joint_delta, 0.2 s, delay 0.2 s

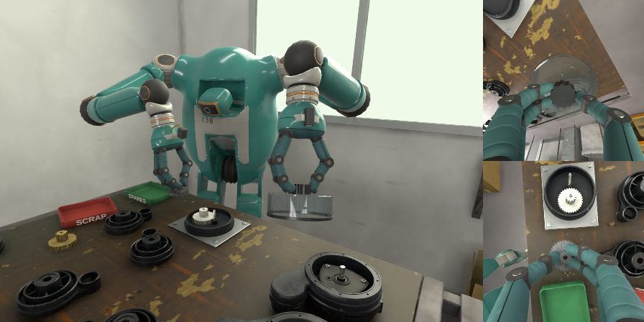R joints 62 39 -50 106 -115 86 -81, 457 -40 75, 16 28 -95, 87 -49 0, 7, tips 0 -13 145, 12 10 146, -12 13 146. L joints 67 47 -36 80 -125 93 143, 619 259 148, 35 2 -94, -30 95 -9, 29, tips 0 24 145, 12 -23 146, -12 -22 146. Torso joints 482. Base. Camera 1113 226 325, -95 -15 -27, -15 99 1

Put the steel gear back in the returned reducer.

R603379483310504494465493t500510496i500492497m500494498 L500500500502500501501485t500474489i500522491m500521492 B500500500
